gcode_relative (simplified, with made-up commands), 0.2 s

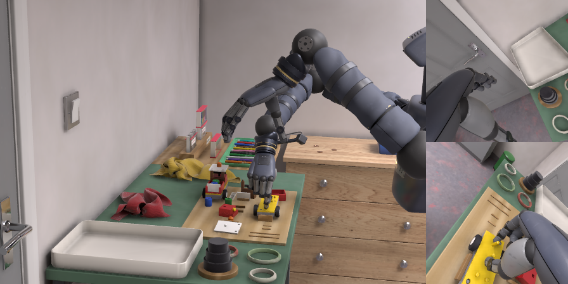R 477 -57 904, 0 0 -100, 12 99 0, 16, tips 15 25 124, 15 66 126, 7 44 65, -10 41 59, -22 41 53. L 520 390 1201, 0 0 -100, -100 0 0, 96, tips 15 12 123, 21 -106 124, 4 -106 125, -13 -107 122, -28 -104 102. Camera 533 1865 1550, 5 -97 -24, -100 -6 2

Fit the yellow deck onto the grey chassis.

T1 G91 G1 X-0.3 Y-0.5 Z-4.5 A0.0 B0.0 C0.0 S0.5
